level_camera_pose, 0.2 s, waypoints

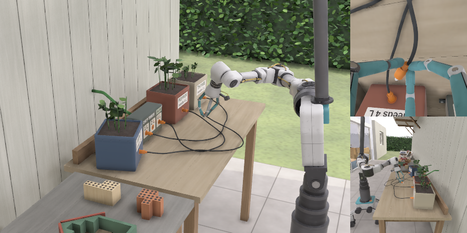R 162 965 2294, -22 92 31, -88 -5 -47, 7, tips 0 -14 199, 3 4 198, -7 8 198. Base. Camera 1871, 0 39 92, 100 -1 0
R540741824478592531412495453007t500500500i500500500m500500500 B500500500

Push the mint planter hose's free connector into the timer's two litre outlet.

R527741813472592527422494437000t500512496i490491495m509491496
